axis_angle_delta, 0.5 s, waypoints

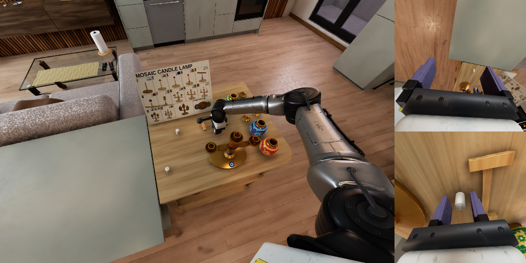R 498 -449 31, 0 0 -100, 91 -42 0, 40. L 420 310 445, 0 0 -100, 93 -36 0, 94. Base. Camera 212 -46 753, 40 -36 -84, -66 -75 0

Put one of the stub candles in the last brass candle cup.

right position: 0.0 0.0 0.0; rotation: -0.16 -0.53 -0.83 0.2; gripper: 0.0
left position: 0.1 0.0 0.0; rotation: -0.41 -0.21 -0.89 0.3
base: 0.0 0.0 0.0
